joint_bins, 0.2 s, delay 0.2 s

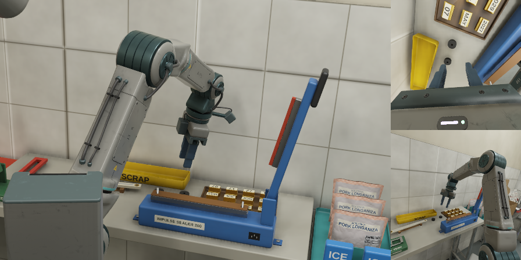R joints 48 26 16 93 5 64 47, 496 -268 973, 7 19 -98, -99 -11 -9, 40. Torso joints 449. Base. Camera -885 -93 1602, 92 -13 -36, -12 -99 5

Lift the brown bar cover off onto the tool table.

147 119 120 149 150 136 123 94 128 128 128 128
